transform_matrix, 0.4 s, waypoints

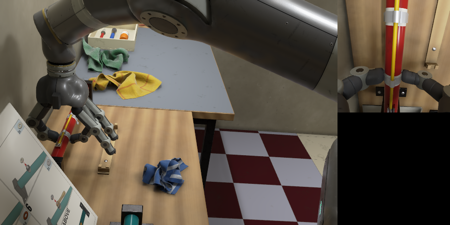R 722 -41 76, 0 0 -100, -91 -42 0, 23, tips 0 -26 157, 30 111 167, 0 21 160, -30 111 167. Base. Camera 235 560 586, 31 -82 -48, -91 -40 9
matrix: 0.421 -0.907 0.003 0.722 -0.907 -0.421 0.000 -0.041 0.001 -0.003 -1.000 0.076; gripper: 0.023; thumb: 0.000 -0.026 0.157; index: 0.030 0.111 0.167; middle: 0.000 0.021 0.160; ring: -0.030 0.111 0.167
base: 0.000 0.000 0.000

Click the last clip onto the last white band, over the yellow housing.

matrix: 0.422 -0.907 0.001 0.721 -0.907 -0.422 -0.001 -0.041 0.001 -0.001 -1.000 0.074; thumb: 0.000 -0.027 0.157; index: 0.030 0.112 0.167; middle: 0.000 0.022 0.160; ring: -0.030 0.112 0.167
